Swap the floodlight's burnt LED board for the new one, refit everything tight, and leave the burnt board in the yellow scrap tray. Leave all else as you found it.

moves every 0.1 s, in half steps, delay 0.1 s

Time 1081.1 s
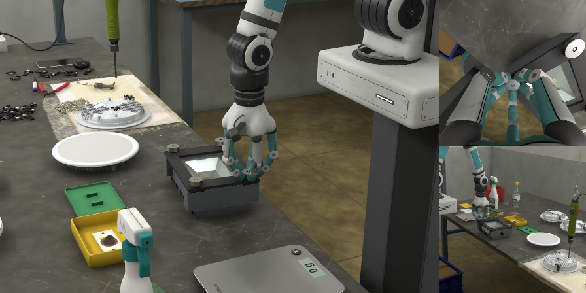C523 R516655585500600500478500598020t500482646i518494646m511515646r490515645l482495646e557502609

R502496501500602500500
R502496501500582500500
R502498501500542500500
R502498501498512500500
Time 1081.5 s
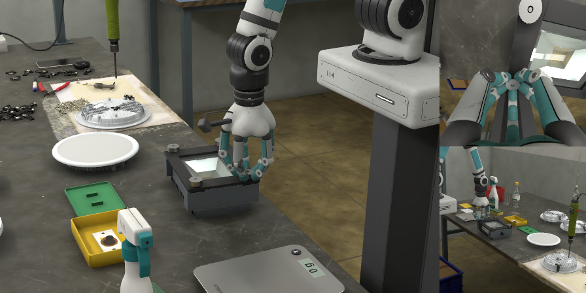C523 R516655585500600500548500588020t500481646i518494646m511514646r490515645l482494646e557502609

hold
R502496501500500500500
hold
hold
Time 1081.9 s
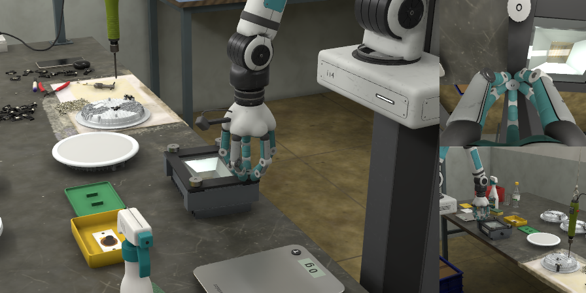C523 R517655585500600500554500584020t500481646i518494646m511514646r490514645l482494646e557502609

R500498502500498500500t500505498i493503496m497494497r502495498l507502497
R500498502500494500500t500501500i499500500m500499500r500499500l501500500
R502496501500486500500t500499500i501500500m500501500r500501500l499500500
R502498501500472500500
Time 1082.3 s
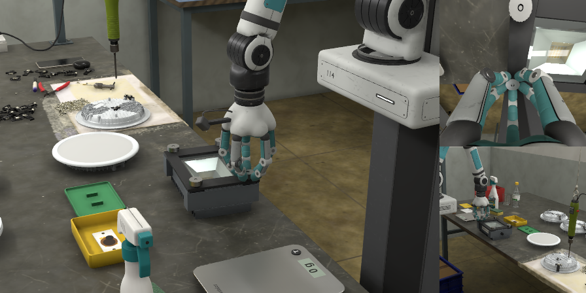C523 R517655585500600500551500586022t500480647i519494647m511515646r489515646l482494647e557502609

R500498502500440500500t500499499i500500499m501500499r500501499l499500499
R500498502500410500500i500499499m501500499r499501499
R500498502500398500500t500496500i503498500m503502500r497503500l496499500
R500498502500396500500t500497500i504498500r498503500
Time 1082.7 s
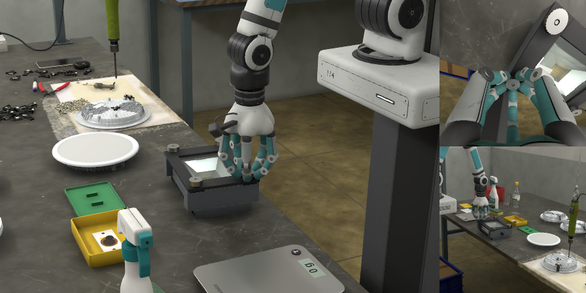C523 R517655585500600500502500600025t500479646i520494646m512516646r488516645l481494646e557502609

R500498502500396498500i503499500m502502500r499502500
R500498502500396498500t500499500m501502500r499501501l498499500
R500500502498396500500i501500500r499501501
R500500502498396500500r499501501
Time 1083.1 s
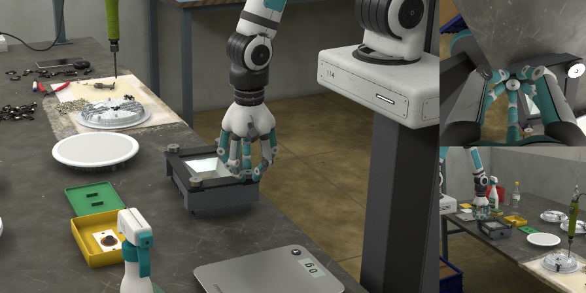C523 R516655585500600500430500572031t500476646i523492646m514519646r486519646l477493646e557502609

R500498502500396500500
R500498502500396500500t500499500r499501500
R502498501500396500500m500501500
R503498503500396500500
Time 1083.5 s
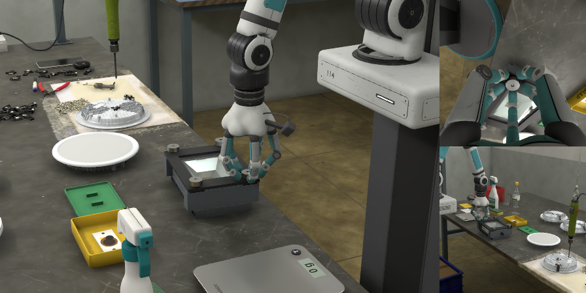C523 R516655585500600500400500501033t500475646i524492646m514520646r486520646l477493646e557502609

R500498502500396500500
R500498502500396500500
R500498502500396500500
R500500502500396500500
